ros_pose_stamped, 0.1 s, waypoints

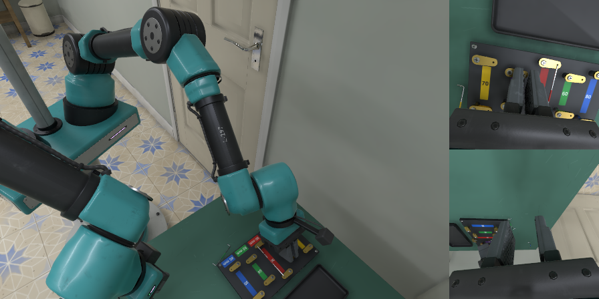R 621 -221 119, 3 33 -94, -100 9 0, 31. L 831 -8 38, 39 -18 -90, -38 -92 1, 7. Camera 827 -322 657, -33 62 -71, 87 49 1
right_pose: {position: {x: 0.6210, y: -0.2214, z: 0.1193}, orientation: {x: -0.666, y: 0.727, z: 0.112, w: 0.125}}
right_gripper: {position: 0.0308}
left_pose: {position: {x: 0.8311, y: -0.0079, z: 0.0385}, orientation: {x: 0.957, y: -0.190, z: 0.215, w: 0.049}}
left_gripper: {position: 0.0074}

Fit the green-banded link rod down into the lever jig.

right_pose: {position: {x: 0.6375, y: -0.1893, z: 0.1093}, orientation: {x: -0.666, y: 0.727, z: 0.112, w: 0.125}}
right_gripper: {position: 0.0317}
left_pose: {position: {x: 0.8311, y: -0.0079, z: 0.0535}, orientation: {x: 0.957, y: -0.191, z: 0.214, w: 0.046}}
left_gripper: {position: 0.0183}
